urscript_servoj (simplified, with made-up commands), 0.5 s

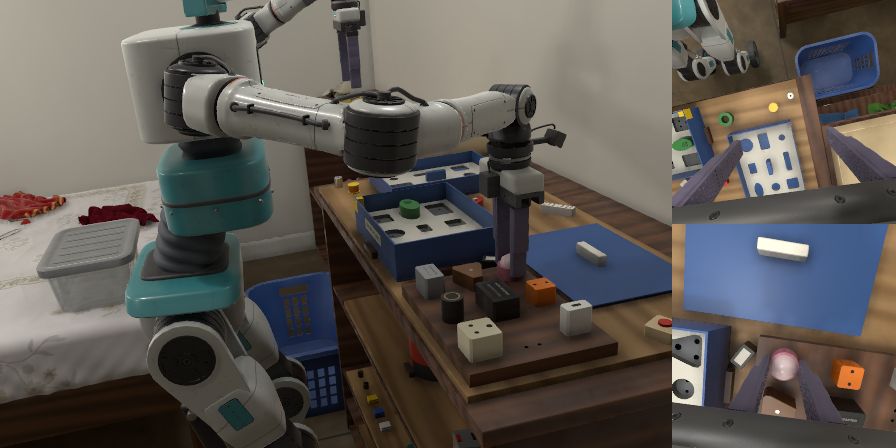R joints 79 47 -86 90 -97 86 38, 505 -267 57, 0 0 -100, 8 -100 0, 42. L joints 111 75 -82 108 105 -115 36, 369 392 290, 0 0 -100, 0 100 0, 128. Torso joints 355. Base. Camera 132 -1187 510, 10 93 -35, 99 -14 -10
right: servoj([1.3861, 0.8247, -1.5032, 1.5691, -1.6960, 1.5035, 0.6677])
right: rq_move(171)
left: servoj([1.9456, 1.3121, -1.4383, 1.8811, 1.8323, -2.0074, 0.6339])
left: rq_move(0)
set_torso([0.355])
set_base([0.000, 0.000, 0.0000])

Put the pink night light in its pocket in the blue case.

right: servoj([1.4789, 0.8314, -1.4538, 1.5985, -1.6315, 1.6230, 0.6851])
right: rq_move(190)
set_base([0.000, 0.000, -0.0003])
